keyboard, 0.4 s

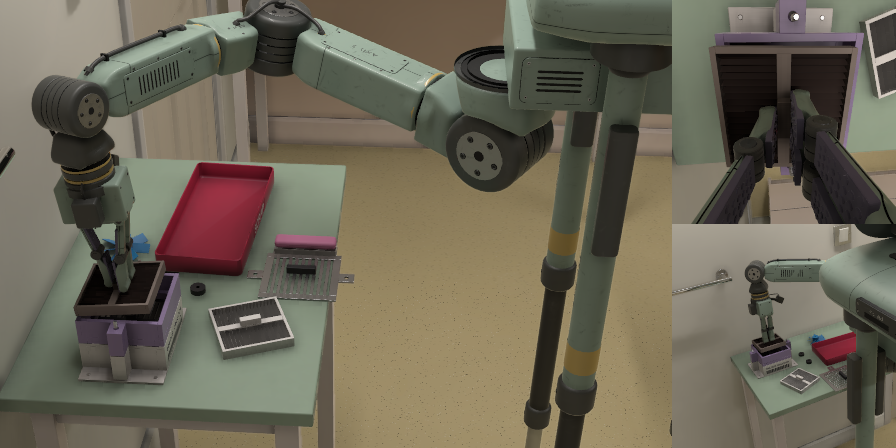R -293 835 1172, 11 99 -1, 99 -11 -8, 9. Base. Camera 1690, 0 54 84, 100 0 0

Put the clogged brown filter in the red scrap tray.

> d15 r19 w38 j5 x9
